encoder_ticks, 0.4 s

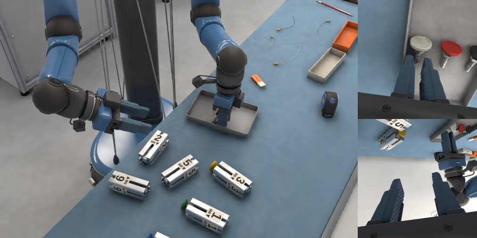R joints 1 30 75 61 -99 -77, 609 -28 196, -1 87 -50, -100 0 0, 44. L joints 0 10 97 0 -107 56, 492 215 35, -1 0 -100, -83 56 0, 14. Torso joints 708. Camera 1245 -43 870, -68 11 -73, 16 99 0
2056,2392,2906,2747,926,1177,44,2047,2159,3154,2048,827,2684,14,708

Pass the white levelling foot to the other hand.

2056,2392,2905,2747,926,1177,44,2046,2152,3130,2046,864,2684,14,708
